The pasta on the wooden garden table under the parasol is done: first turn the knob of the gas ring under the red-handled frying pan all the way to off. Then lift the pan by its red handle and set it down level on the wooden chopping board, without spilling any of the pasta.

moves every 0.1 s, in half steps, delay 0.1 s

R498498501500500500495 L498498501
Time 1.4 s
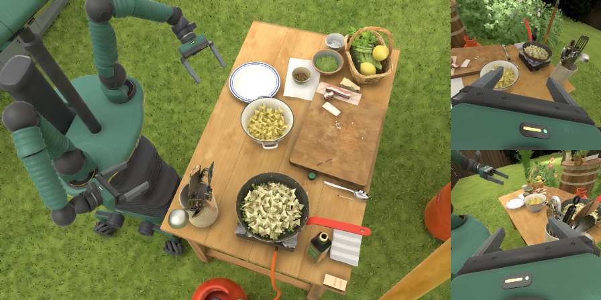C561 R395802393563541565573495432110e332723404 L459803498550547428418501443110e373724511

R506504503498498504500
R518516508495496512490
R535530517492494518500 L497496499
R548542528487490526488
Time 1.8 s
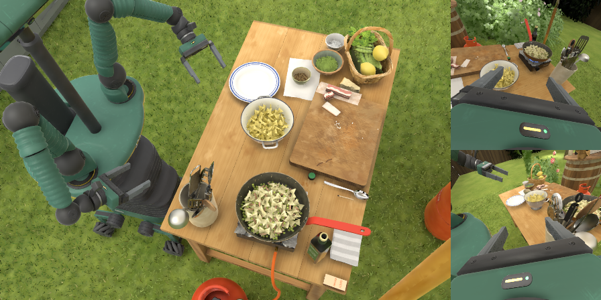C561 R398804394559546566575498434095e333723404 L459804498550547428418501443110e373724511

R552550542482488529500
R550556552475488526487
R547558563472486520500
R544560569468484513487
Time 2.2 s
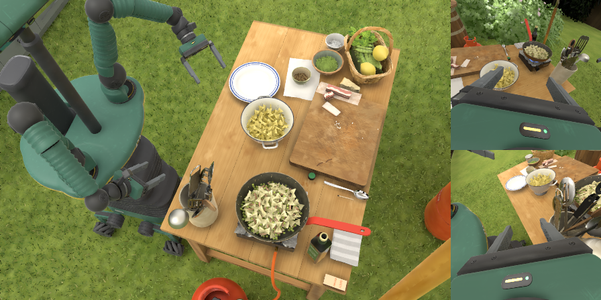C561 R409816403543565563581504441070e336723403 L459803497550547428418501443110e373724511

R539560572465486506500
R536560571463488500489
R534556568465488495500
R535554561465490490491
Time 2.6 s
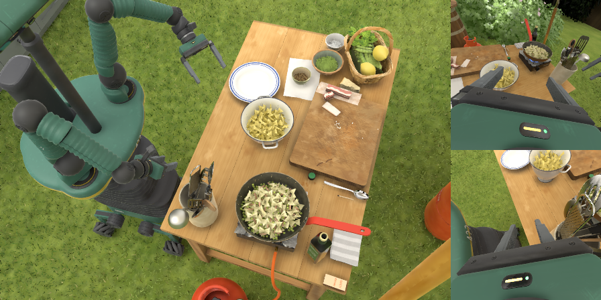C561 R418829418533580549586495450047e339723405 L459803498550547428418501443110e373724511

R535552549464492486500
R534550540464494481497
R537548532466496480500
R537546525468498479500
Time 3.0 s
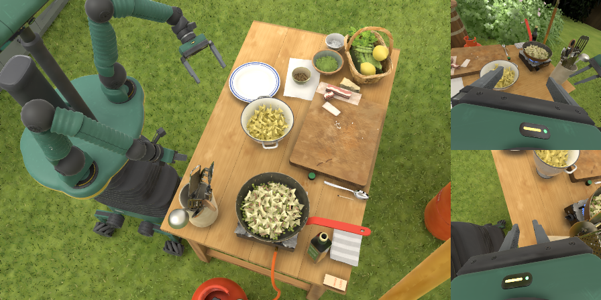C561 R426840428539587530588475459035e345724405 L459803498550547428418501443110e373724511

R539544517468502477500
R543542510468502477500
R543542503468504477500
R544542496467506475500e586538522
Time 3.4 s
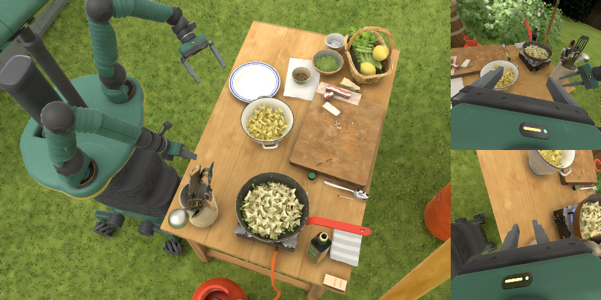C561 R435850432552585511582453467035e358727405 L459803498550547428418501443110e373724511

R547540489467508475500e589546527
R548538484468508477500
R550540478470510476500
R549540472470512476500
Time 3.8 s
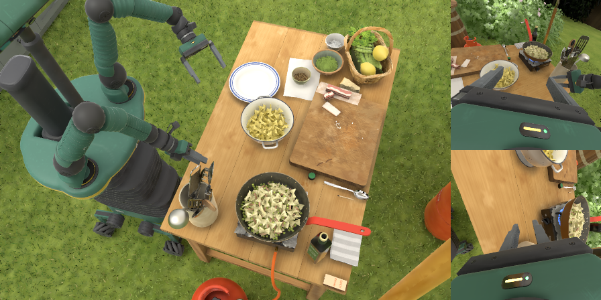C561 R445859430565575489571434476035e376736410 L459803498550547428418501443110e373724511

R551540468471514477500
R553538463471514477500
R555538459471516477500
R555538455473516476500
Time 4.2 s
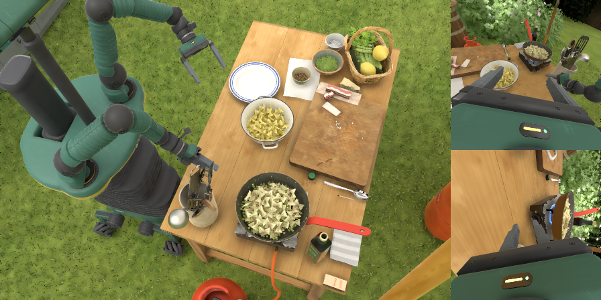C561 R457868424574560469558420484035e392752418 L459803498550547428418501443110e372724511

R556538452473516476500
R555536450475518477500e547608517
R548530454479516480500e538598501
R535522461485512486500e526574492
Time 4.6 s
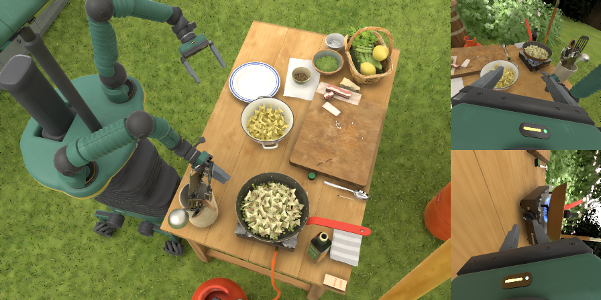C561 R469876414577540450543410493035e403773425 L459803498550547428418501443110e372724511

R520512475491506492500e515550494
hold
R498498497499500498500
hold
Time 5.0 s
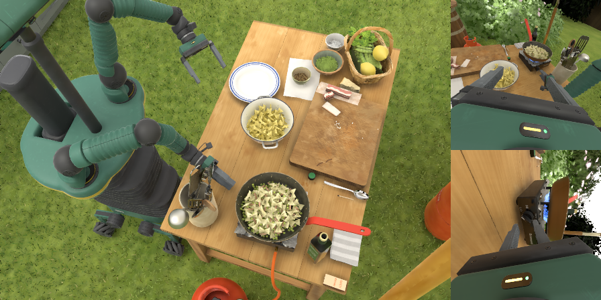C561 R473879410576533445538408497035e406783424 L459803498550547428418501443110e372724511

hold
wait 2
R498496497
R498494497
hold
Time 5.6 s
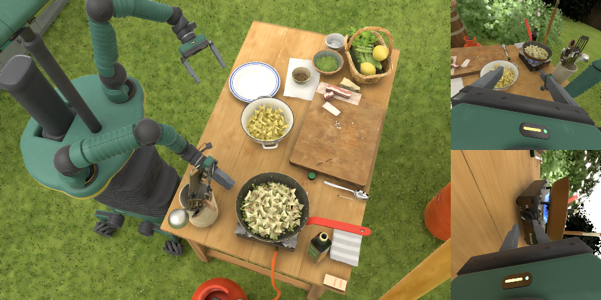C561 R473879410576533445538408497035e406783424 L459803498550547428418501443110e372724511

hold
R497498499498500501494
R501500497488496507500
R504500495477492513494
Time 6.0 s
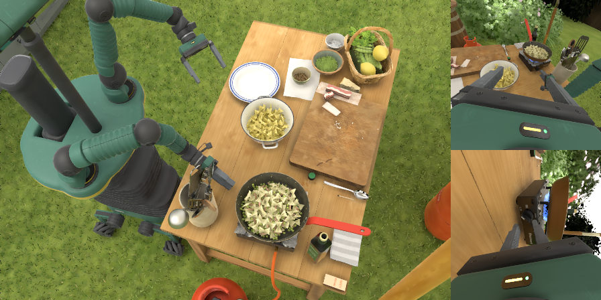C561 R473879410576533444539408499029e406783423 L459803498550547428418501443110e372724511

R509502492472490516494e503512501
R511504491472488516500e503514498
R515506487472488516500e503516498
R515506487473490518500e504516495
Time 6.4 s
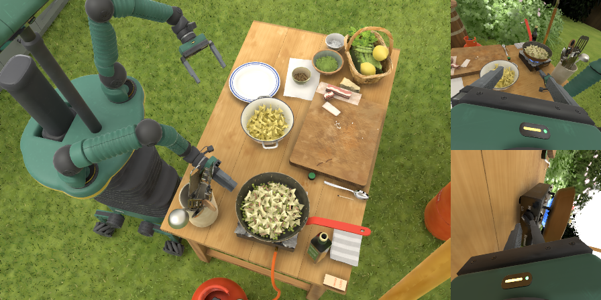C561 R475880409577531444548415520023e407785424 L459804498550547428418501443110e373724511

R515504487471490519500e503516498
R515504487473490518500e503516501
R517504486472490516500e502514496
R517504486474490515500e503514494
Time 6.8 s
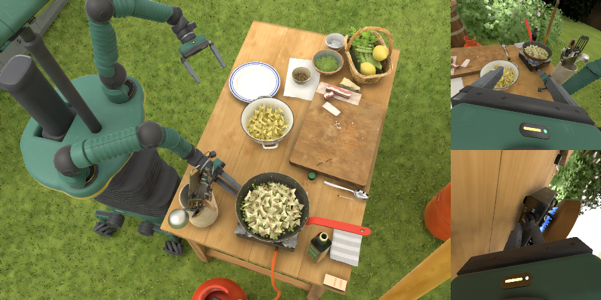C561 R479882406577529443556428540023e407788424 L459804498550547428418501443110e372724511

R514504485483492510500
R513502486
R510502490
R508500493
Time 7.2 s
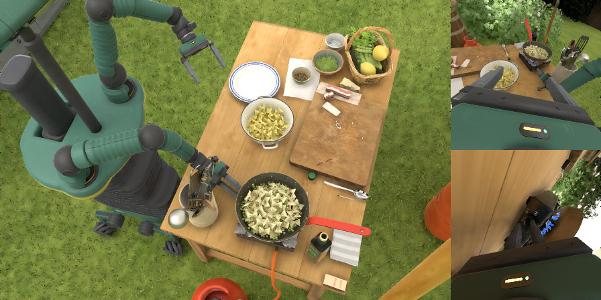C561 R483883403578528444559436549023e408791423 L459803498550547428418501443110e373724511

hold
hold
R499496498502500499494
hold
R499496498500502500494
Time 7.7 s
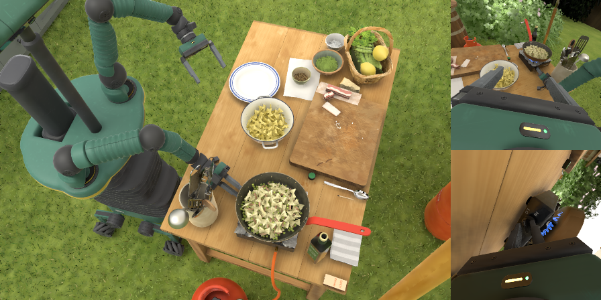C561 R483883403578528444559436549022e408792422 L459803498550547428418501443110e373724511

R498500497500502500494
R498500497500500500500
R499498498500500500496
hold
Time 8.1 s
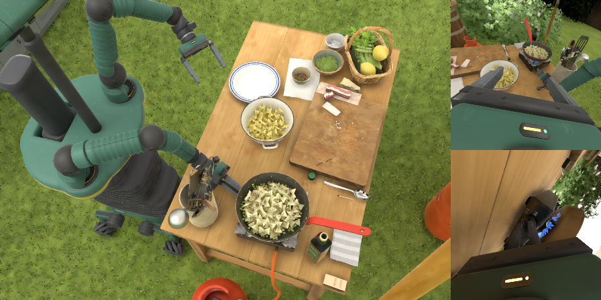C561 R483883403578528444559435549013e408792422 L459803498550547428418501443110e373724511

R499498498500500500496
R499498498503502498500
R498498497517506490500
R498498497536514479500
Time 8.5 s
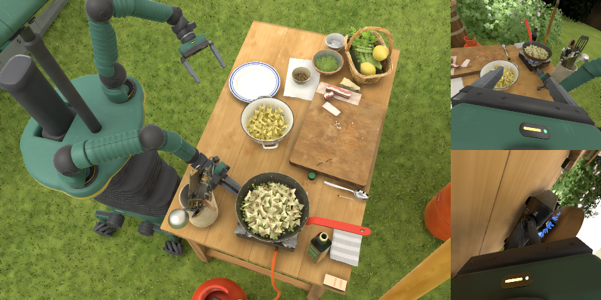C561 R483883403578528444558434548012e408792422 L459803498550547428418501443110e373724511

R500498496556520468500
R501498497565526461500
R502498496569528456500
R502498496571530455500
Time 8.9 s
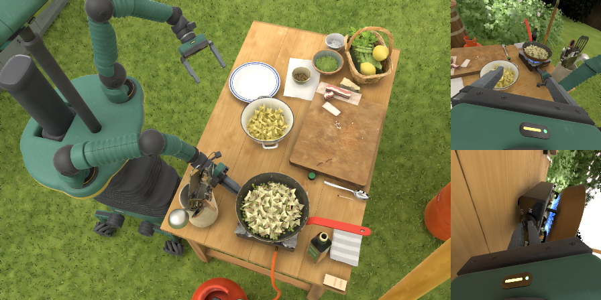C561 R483883403577532444544411509012e409790417 L459803498550547428418501443110e373724511

R504498495573532454500
R506498494574534453504
R506498494578536451500
R508498493580538447500
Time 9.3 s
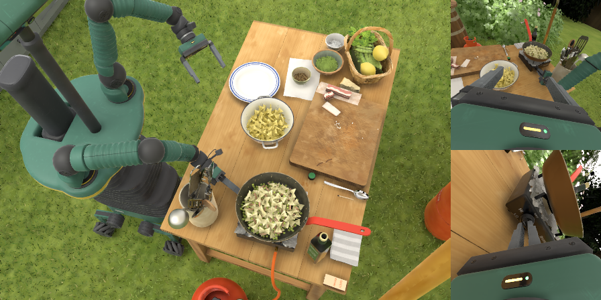C561 R482883403575536445509412454011e409791409 L459803498550547428418501443110e373724511

R508498493579538445504
R508498493578540444500
R508498493578540444504
R506498494577538445500
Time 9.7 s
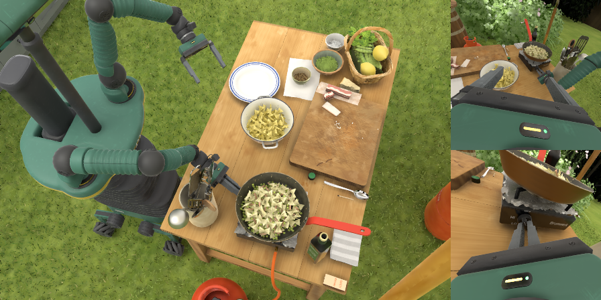C561 R482883403575538446464455418011e409795399 L459803498550547428418501443110e373724511

R505498493564534452504 L499498498
R505496493548528463500
R505496493527516478504
hold
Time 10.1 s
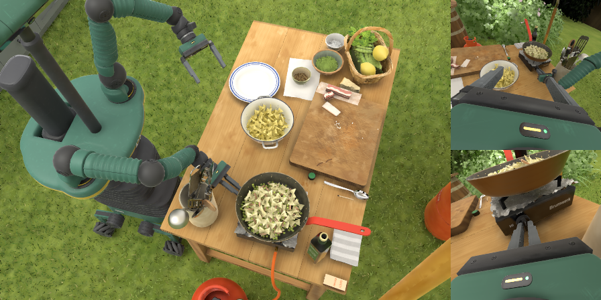C561 R483884404575538446441503420013e408800392 L459803498550547428418501443110e373724511

R502496492504504495504
hold
hold
hold
hold
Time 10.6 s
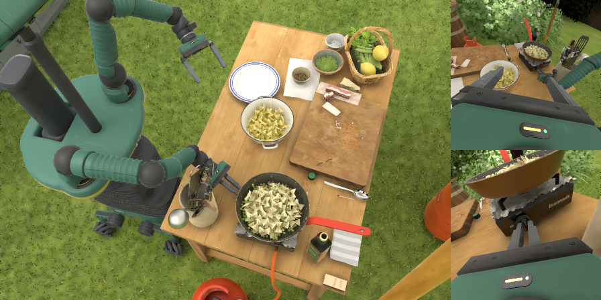C561 R483884404575538446440506421013e408801392 L459804498550547428418501443110e373724511

R504496491501502497522 L500502512502500496495
R501494495 L503508530506500490485
R489490504 L504516555508500482500
R476482518502500499500 L503520574509502476487
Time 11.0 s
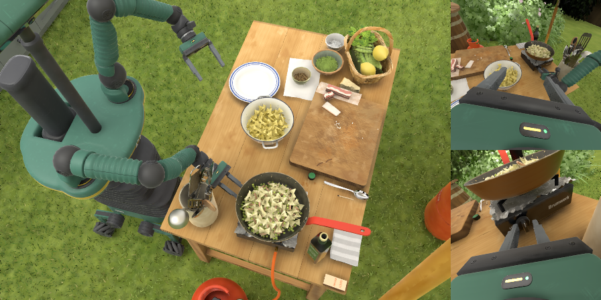C561 R483883403575538446439507421035e408801392 L460805502553547429418507443095e374725512

R460464534502498499500 L501520591510500473500
R451444544502498496500 L498518598512500472494
R453426547501498495500 L497516599511498471500
R462414547501498495500 L498514598511498471500
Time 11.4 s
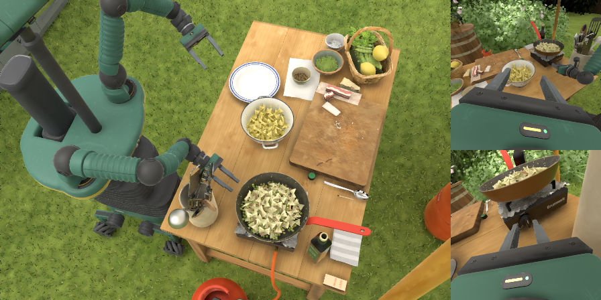C561 R475875410576537447441509420035e408796392 L460810521561541432421527445076e382728521

R475406544500500496500 L500516592509496472500
R483400539499500494500 L500516581508496474500
R491396537499498494500 L500512560505496481500
R494394533499498494500 L501508538504496486500
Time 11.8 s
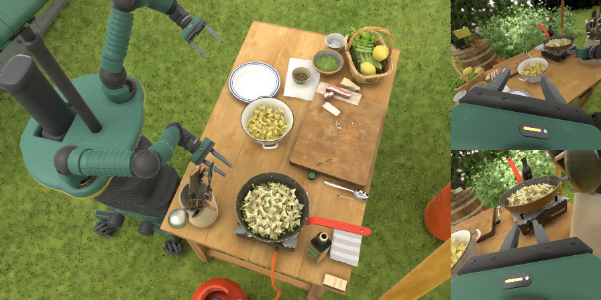C561 R470856420578535449442511419035e407785394 L461814540569533436429545446076e388735533

R496392530497498495500 L500502516
R500392528497498495500
R499392526496498493500
R497392527496498493500e474438519
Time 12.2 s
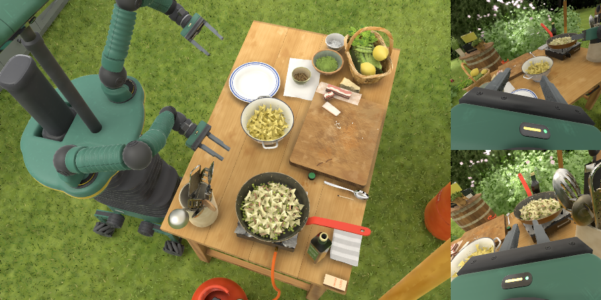C561 R470834427580531450444512418035e403773395 L461815544572530437432548445076e390738537

R494394529496498493500e465424532 L497496499
R489394529495498491500e462428531
R484400528493498492500e460434530
R480412525494498494500e459440528
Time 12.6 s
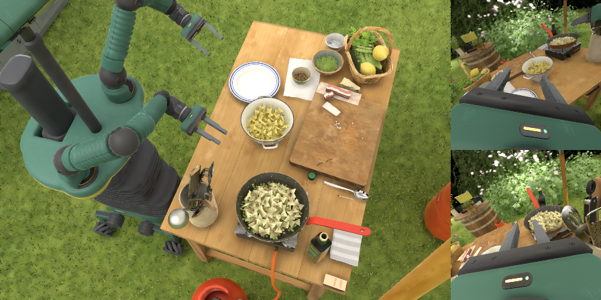C561 R469812433583525450446512417035e397758400 L461815544572530437431548445076e390738537

R479434519495498496500
R481456511498498497500
R489476504
R497490499499500498500
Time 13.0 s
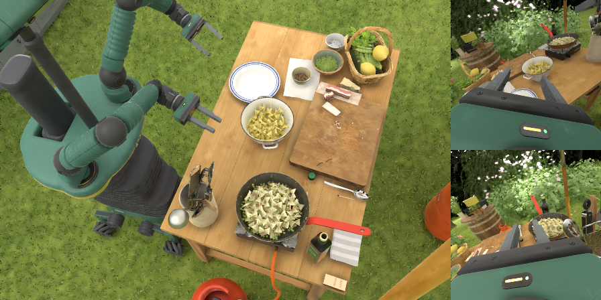C561 R465800437584522451448511415035e390748403 L461815544572530437431548445076e390738537

hold
hold
hold
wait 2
L496494498
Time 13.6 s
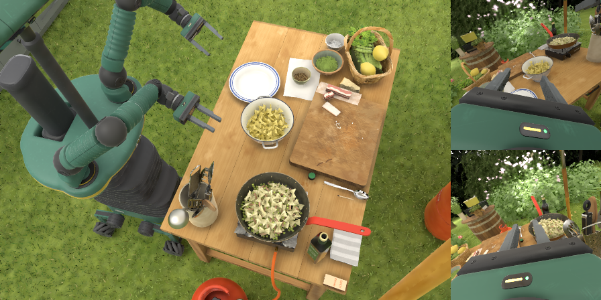C561 R465800437584521451448511415035e389748404 L461815544572530437431548445076e390738537

L495492496
hold
hold
hold
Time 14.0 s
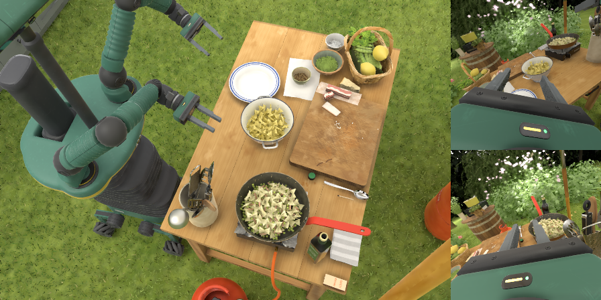C561 R465800437584521451448511415035e389748404 L461814543572530437431548445076e389737536

B500500499
B500502496
B500504489
B500507482
L498498501 B501510475
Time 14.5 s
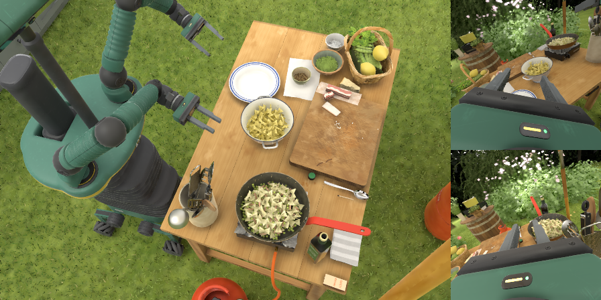C561 R465800435584521449446511416035e389748404 L462814542571530436431548446076e391737536

B501512469
R498498501 B501514463
B501517456
B502519450
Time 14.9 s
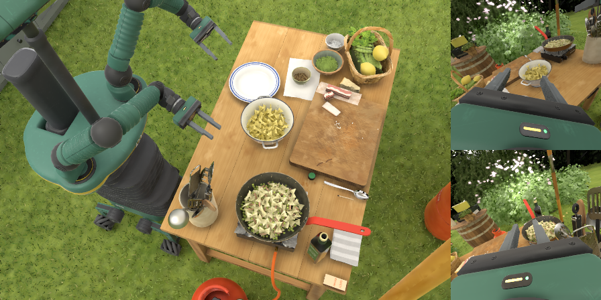C561 R464800428579521442439511422035e385748403 L471814535564530430426548453076e400737535

B502521445
B502523440
B503525435
B503526431
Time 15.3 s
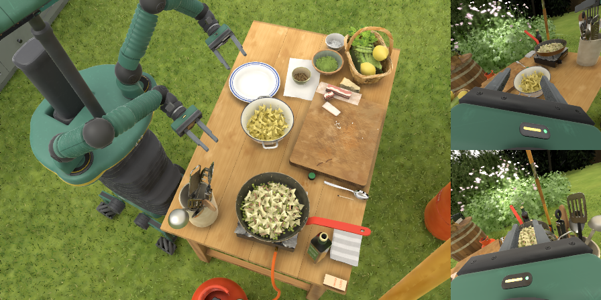C561 R461800415568521430427511433035e379748404 L485814519552530420419548466076e415737531

B503528428
B503529425
B503530422
B504530419
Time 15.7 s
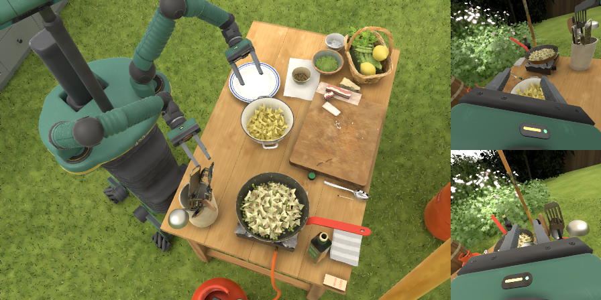C561 R453800398551521417414511450035e370748405 L500814494533530411414548485076e434737522

B504531418
B504532417
B504532417
B504531417
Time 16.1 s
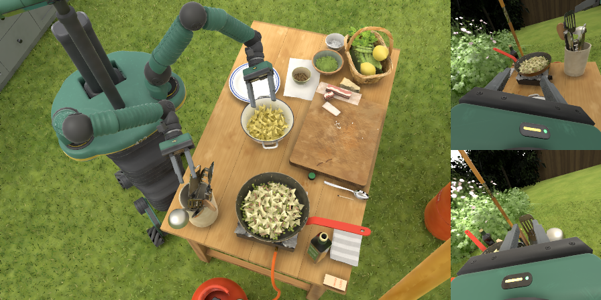C561 R440800382528521406404511474035e361748410 L509814463509530405413548507076e452737507

B503531418
B503531419
B504530421
B504529424
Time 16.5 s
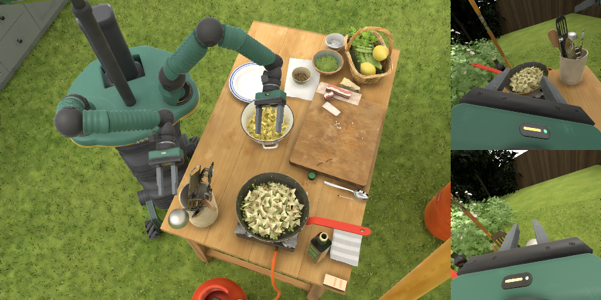C561 R423800370504521402401511498035e354748416 L510814431485530406417548529076e466737487

B503528427
B503527430
B503525434
B502523438
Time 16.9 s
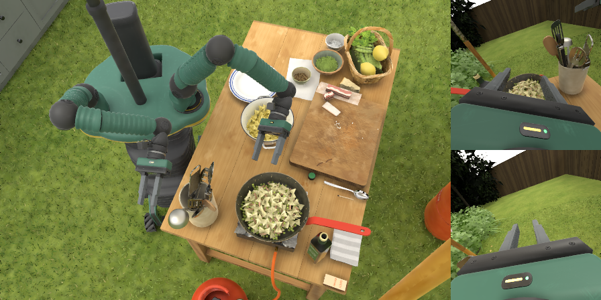C561 R405800363482521404403511521035e349748423 L504814403464530412426548547076e474737467

B502521443
B502520449
B501517455
B501515461
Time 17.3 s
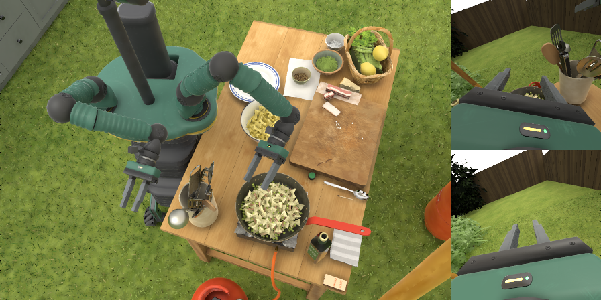C561 R391800360465521409408511538035e346748430 L495814382449530419435548559076e476737451

B501513467
B501510473
B500507480
B500505487
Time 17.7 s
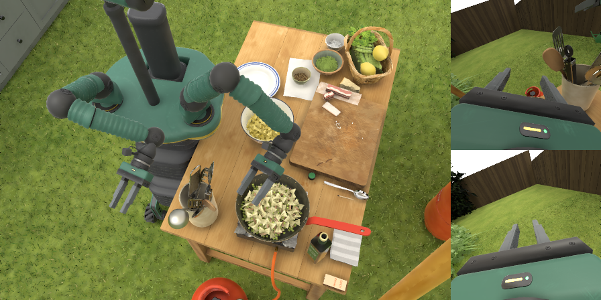C561 R382800359456521413413511547035e344748434 L488814370441530425442548565076e477737441

B500503494
hold
hold
L515498499495496498500
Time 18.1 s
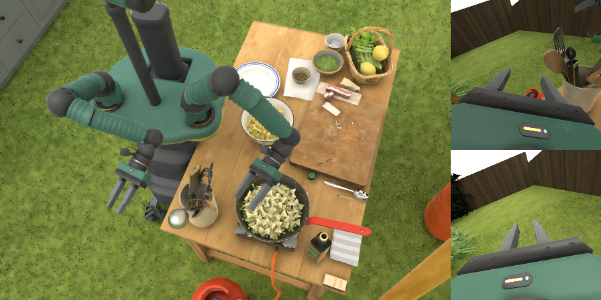C561 R380800360453521414414511549035e344748435 L487814368439530427443548567076e477737439

L536500495489490497500
L562502492484484495500
L582502493480478492500
L595502495477476492500
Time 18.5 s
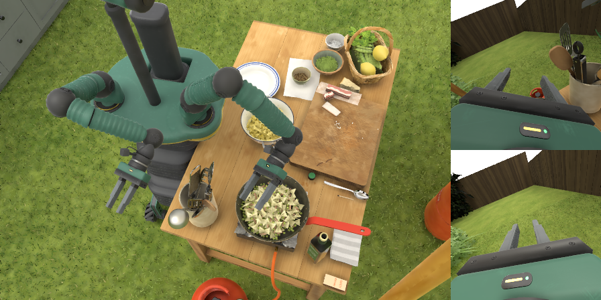C561 R380800360453521414414511549035e344748434 L494815367445526421440554560076e480739438

L599504499477476490500
L604506504476476488500
L605506510475476486500
L606508516476476485500
